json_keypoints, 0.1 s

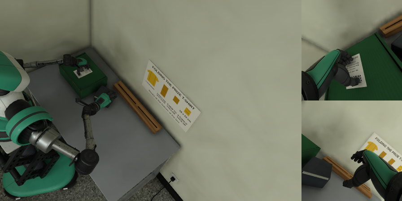R 508 -192 197, 58 9 -81, 80 11 59, 80, tips 15 -1 124, 22 94 125, 4 95 125, -13 95 121, -28 96 107. L 562 141 116, 4 1 -100, -99 -15 -4, 61, tips 15 -6 124, 21 -85 125, 4 -79 125, -13 -80 121, -27 -83 110. Base. Camera -82 -816 1534, 50 27 -82, 70 -69 19
{"right": {"points": [438.0, -202.2, 294.5, 467.4, -197.4, 167.9, 547.8, -186.1, 226.6], "thumb": [14.7, -0.9, 124.3], "index": [21.5, 94.2, 125.5], "middle": [4.0, 94.5, 125.5], "ring": [-12.6, 94.7, 121.3], "little": [-27.5, 95.8, 106.7]}, "left": {"points": [556.5, 140.4, 235.9, 521.9, 135.2, 114.2, 601.6, 147.1, 117.8], "thumb": [14.8, -6.3, 123.9], "index": [21.0, -85.0, 125.3], "middle": [3.9, -78.9, 124.9], "ring": [-12.6, -80.4, 121.4], "little": [-27.4, -82.5, 109.6]}, "base": [0.0, 0.0, 0.000]}

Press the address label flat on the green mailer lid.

{"right": {"points": [438.6, -202.1, 294.3, 467.9, -197.2, 167.7, 548.3, -186.0, 226.3], "thumb": [14.8, -0.8, 124.4], "index": [21.5, 93.6, 125.4], "middle": [4.1, 94.0, 125.5], "ring": [-12.4, 94.2, 121.3], "little": [-27.4, 95.1, 107.0]}, "left": {"points": [555.9, 140.9, 230.6, 516.0, 135.5, 108.8, 605.6, 148.8, 112.6], "thumb": [14.5, 1.8, 123.2], "index": [21.1, -82.7, 125.1], "middle": [3.9, -85.9, 124.9], "ring": [-12.6, -83.6, 121.4], "little": [-27.9, -85.5, 109.6]}}
